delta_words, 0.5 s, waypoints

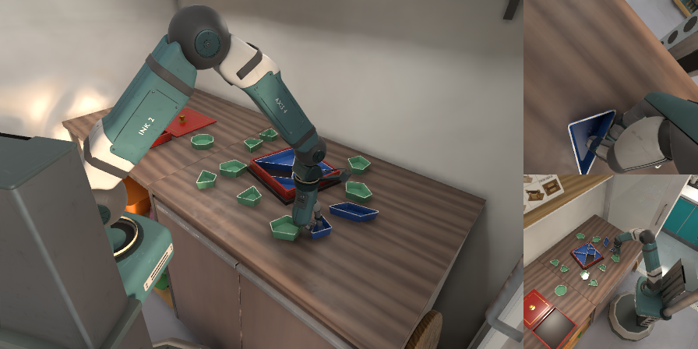R 149 616 695, 37 80 47, -50 60 -63, 0, tips 35 47 120, 21 50 122, 5 40 63. Base. Camera 640, 1 56 83, 100 -1 0

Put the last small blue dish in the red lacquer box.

R down 2 tipaway 0t491511496i499496499m500501504 B500500500
